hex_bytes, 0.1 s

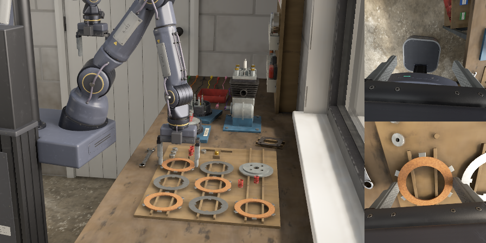R -11 640 1529, 0 100 0, 99 0 -15, 106. L -347 377 1996, 0 100 0, 94 0 -33, 110. Base. Camera 668, 0 31 95, 100 0 0

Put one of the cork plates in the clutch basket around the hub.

80E7FF7AC800800800203800800800800800800000800800800
